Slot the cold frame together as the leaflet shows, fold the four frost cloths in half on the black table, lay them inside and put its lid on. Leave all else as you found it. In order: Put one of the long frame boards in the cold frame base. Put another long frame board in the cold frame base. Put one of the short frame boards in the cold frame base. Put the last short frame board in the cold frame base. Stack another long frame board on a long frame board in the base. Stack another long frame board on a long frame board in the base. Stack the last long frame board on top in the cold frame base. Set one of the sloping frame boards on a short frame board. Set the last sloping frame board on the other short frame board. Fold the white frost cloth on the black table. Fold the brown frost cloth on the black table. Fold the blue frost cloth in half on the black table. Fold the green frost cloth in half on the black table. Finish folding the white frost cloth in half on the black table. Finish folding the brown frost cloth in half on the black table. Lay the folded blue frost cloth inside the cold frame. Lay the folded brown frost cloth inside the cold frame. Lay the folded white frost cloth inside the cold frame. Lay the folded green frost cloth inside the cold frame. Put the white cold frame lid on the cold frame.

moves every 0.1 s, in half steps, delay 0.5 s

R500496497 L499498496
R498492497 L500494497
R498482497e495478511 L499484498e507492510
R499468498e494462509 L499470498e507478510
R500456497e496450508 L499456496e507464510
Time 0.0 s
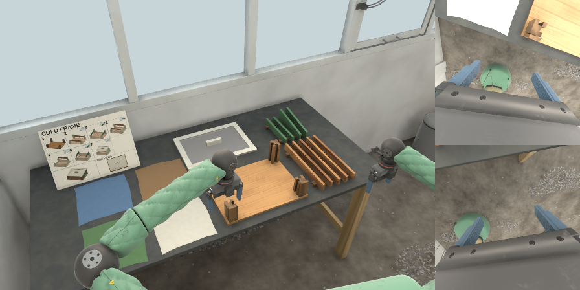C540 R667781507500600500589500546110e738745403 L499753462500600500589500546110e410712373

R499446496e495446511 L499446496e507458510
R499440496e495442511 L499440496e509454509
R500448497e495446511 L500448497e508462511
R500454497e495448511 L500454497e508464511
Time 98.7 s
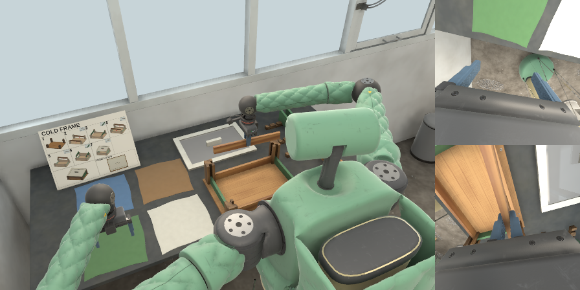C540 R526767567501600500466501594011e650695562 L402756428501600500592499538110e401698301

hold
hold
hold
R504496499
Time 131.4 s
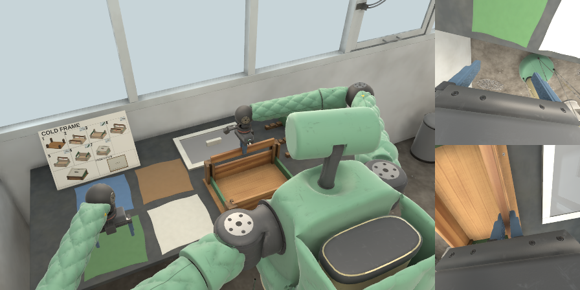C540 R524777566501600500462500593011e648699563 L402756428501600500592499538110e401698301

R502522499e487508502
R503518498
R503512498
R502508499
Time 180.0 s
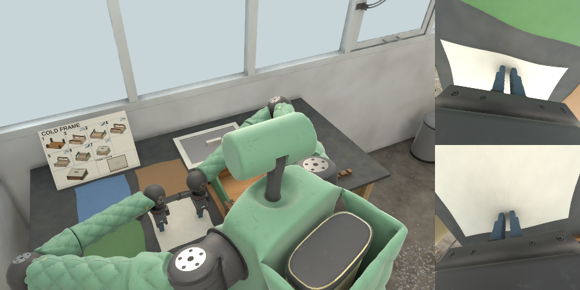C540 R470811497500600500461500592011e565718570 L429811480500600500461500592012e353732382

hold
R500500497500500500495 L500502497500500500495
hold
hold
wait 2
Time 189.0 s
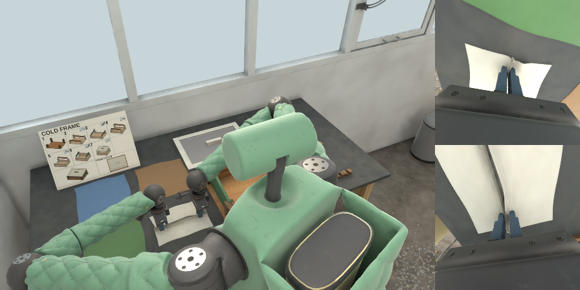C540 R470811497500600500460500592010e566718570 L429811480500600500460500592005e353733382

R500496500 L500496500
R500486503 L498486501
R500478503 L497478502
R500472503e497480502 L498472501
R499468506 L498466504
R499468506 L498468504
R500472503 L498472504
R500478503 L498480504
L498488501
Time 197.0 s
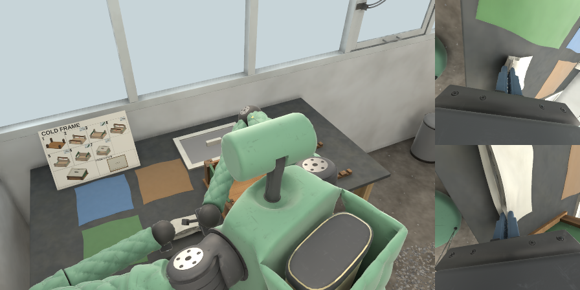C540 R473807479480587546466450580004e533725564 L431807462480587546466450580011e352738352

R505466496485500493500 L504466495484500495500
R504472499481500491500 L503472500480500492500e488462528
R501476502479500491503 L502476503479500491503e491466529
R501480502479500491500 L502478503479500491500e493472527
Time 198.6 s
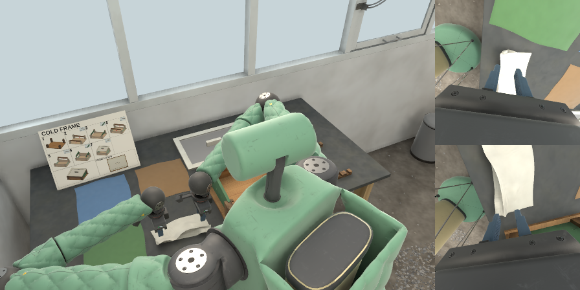C540 R474788478498600506460493592031e554712570 L432788460497600506461493592031e348722366

hold
hold
hold
L503500500
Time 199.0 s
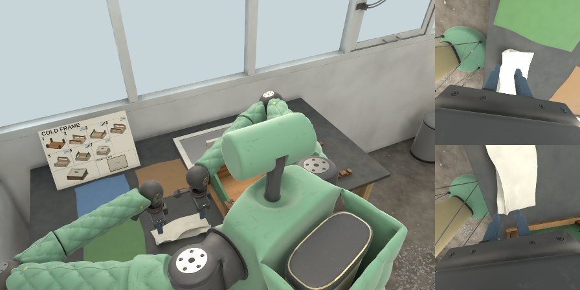C540 R473786478500600500460500592031e556711570 L432786461500600500461500592031e348721368

hold
R504498499
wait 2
R497498510 L498498511
R492498526500502500503 L492496526500500500503
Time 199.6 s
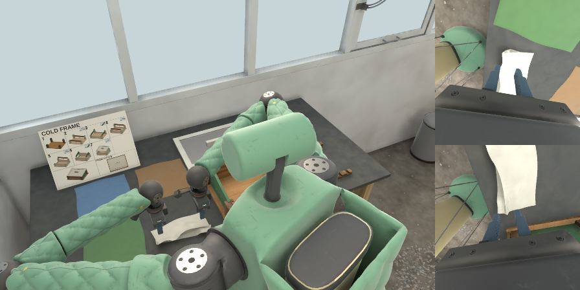C540 R473786478500600500460500592031e556712570 L432787461500600500461500592031e349721368

R484498546 L486496545
R479496562500502500507e531484505 L479496562500502500507e504494544
R473494579 L473496582e507492557
R470494588500502500504 L468494589500502500511
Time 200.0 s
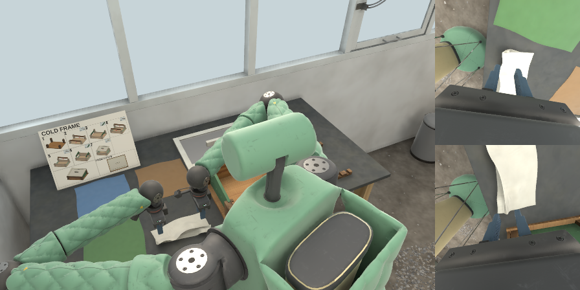C540 R473786479500600500460500592031e557711570 L432787462500600500461500592031e349721368

R466494593 L468494595
R468496592500502500504 L466494593501502502504
R465494592 L465492595
R465494592501502502504e513494501 L466494593501502502504
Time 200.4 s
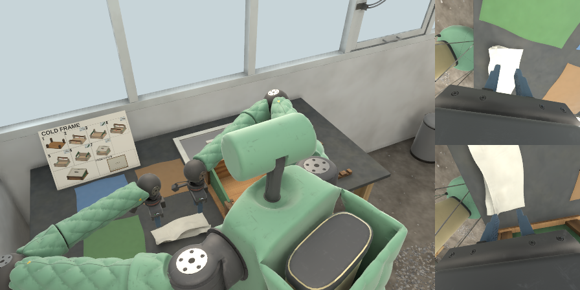C540 R469786491500600500462500592038e563708571 L427786474500600500462500592031e349720376

R467494591e508490501 L468494592
R467494591501502502504e500494500 L465494592502500499504e522496571
R465494592e494498499 L465494595502500499500e523498570
R465494592502502499504 L464492593503502500504
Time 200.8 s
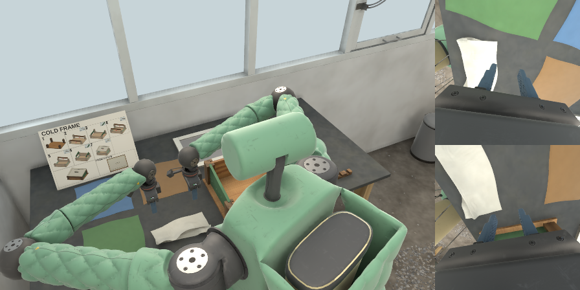C540 R463786509500600499463501593046e568707572 L421786492500600500463500593046e351719386

R467494591 L468496592
R465494592500502500504 L466494593501502502504
R466500589e477504499 L465498592
R468508582 L466506586501502502500
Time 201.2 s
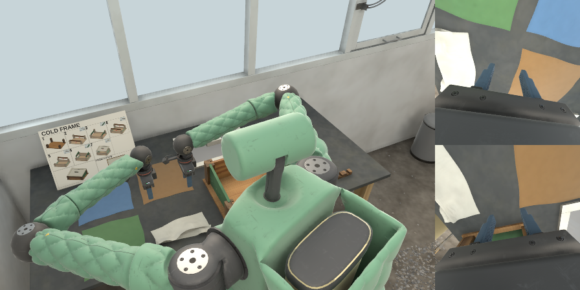C540 R455785531500600499464500593054e572704572 L413785514501600499463501593054e356718402

R473526569 L471526573
R480546554503502500500 L477546556503502500503
R486560535 L486562535
R492564516501500502503e475536496 L493566517
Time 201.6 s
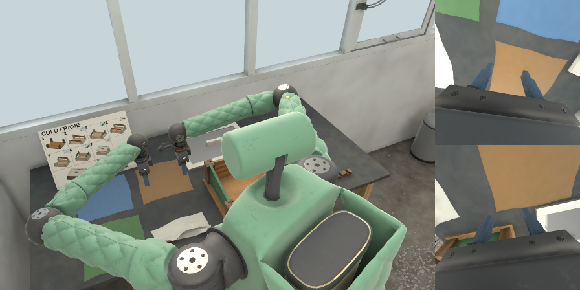C540 R448785550501600499465501594062e570704572 L406785534500600499464501593062e362717416

R497564502e472534496 L498566504
R500560497 L500562497
R502544496 L500546497
R500530497 L500532497
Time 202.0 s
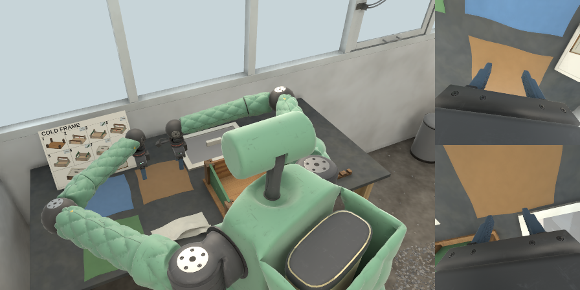C540 R444794563500600499466501594062e567708571 L401794547500600500466500594065e368721425

R500512497 L500514497
L500502497
hold
hold
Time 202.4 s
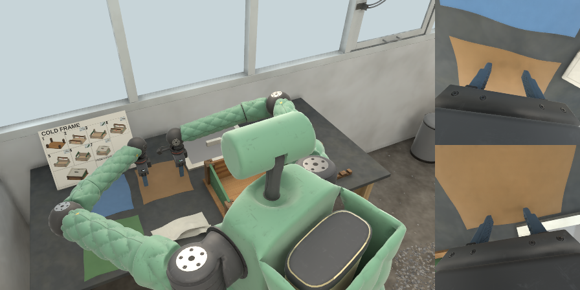C540 R444807563500600499465501594065e565714571 L401806548500600500466500594065e370728426

hold
hold
R498496497
L498494497
hold
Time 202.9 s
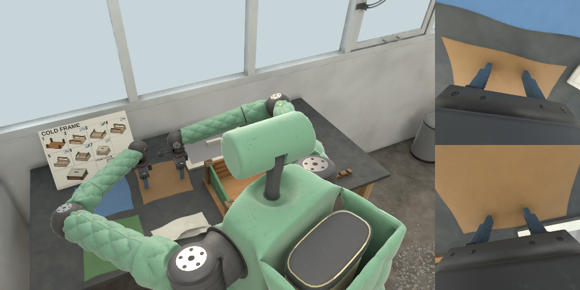C540 R444809563500600499465500594065e565715571 L401809548500600500466500594065e370729426

R499496496
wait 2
R500500497 L500502497
R500504497 L500506497
R500508497 L500508497
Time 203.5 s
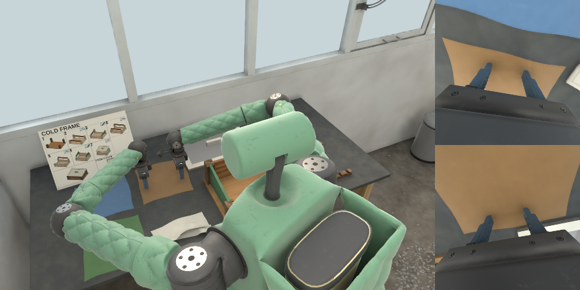C540 R443808563500600499465500594065e564715571 L401808548500600500466500594065e370729426

R499508498 L500506497
R499506498 L500506497
R500504497 L500506497
R500502497
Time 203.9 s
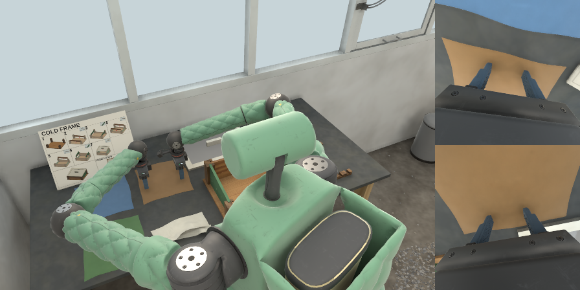C540 R443809563500600499465500594065e564715571 L401809548500600500466500594065e370729426

R500502497502500499497
R500502497502500499496
R500502497500500500509
hold
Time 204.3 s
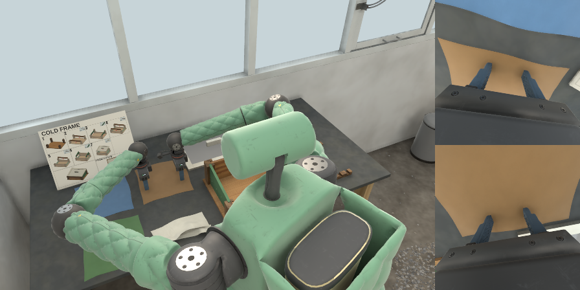C540 R443811563500600500465500594065e564716571 L401811548500600500466500594065e370730427

hold
R500502497500500500490 L500502497500500500490
R500502497500500500490
R500502497500500500490
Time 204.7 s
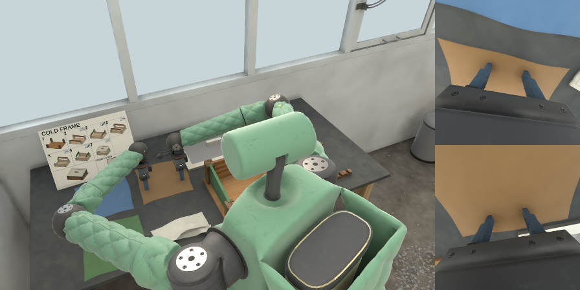C540 R443811563500600500465500594063e564716570 L401811548500600500466500594065e371730427

hold
R500502497500500500490 L499502496500500500490
hold
L499502496500500500497
hold
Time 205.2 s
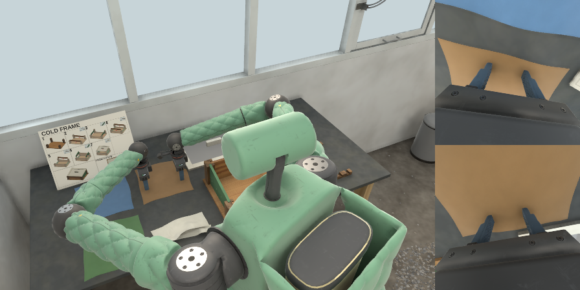C540 R443811563500600500465500594054e564716570 L401811548500600500466500594056e371730427

R500502497500500500490 L500502497500498500490
hold
R502502499500500500497 L499502496500500500497
L499502496
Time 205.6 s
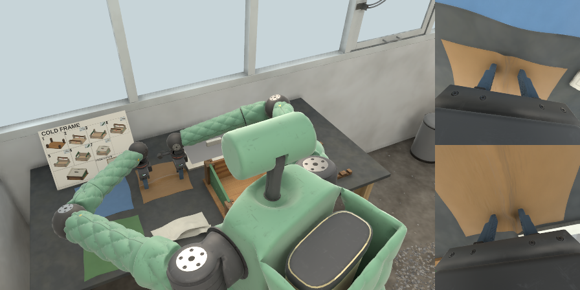C540 R443811563500600500465500594046e564716570 L401811548500600500466500594045e371730427

hold
hold
R500502497502502499490 L499502496500500500490
R500502497502502499490
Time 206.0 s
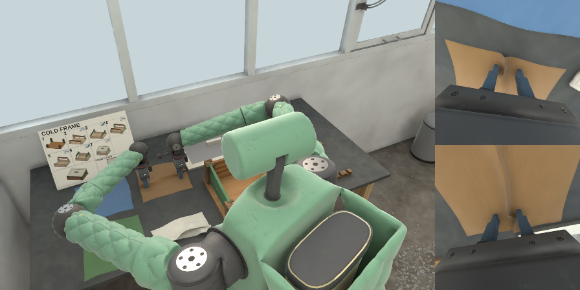C540 R443811563500600500465500594035e564716570 L401811548499600500465500594034e371730427

R500502497500500500495 L500502497500500500497
hold
hold
hold
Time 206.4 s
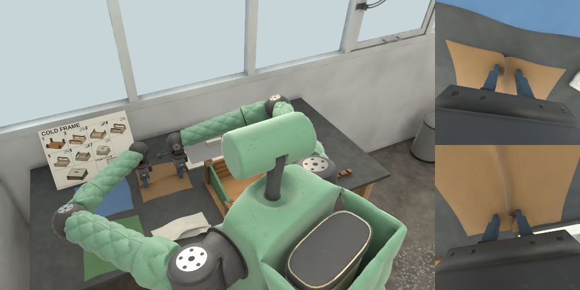C540 R443811563500600500465500594026e564716570 L401811548499600500465500594025e371730427

R500502497500500500490 L499502496502500499490
L499502496502500499490
R500502497500500500497 L498502497500500500496
hold
hold
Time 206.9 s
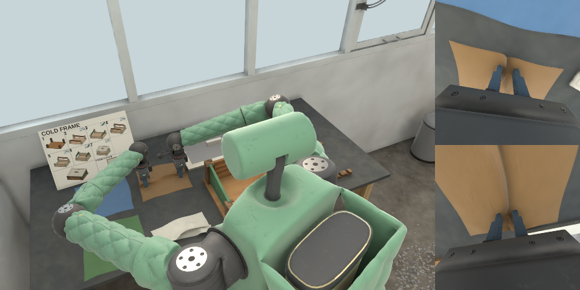C540 R443811563500600500465500594022e564716570 L401811548499600500465500594023e371730427

hold
R500502497502500499494 L498502497500500500494
R500502497502500499494 L498502497500500500494
R502502496
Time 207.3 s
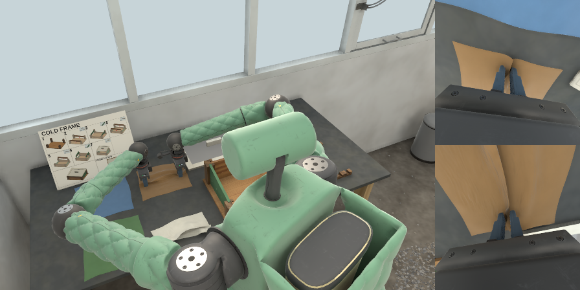C540 R443811563500600500465500594012e564716570 L401811548500600500466500594012e371730427

hold
hold
L499502498500500500490
hold
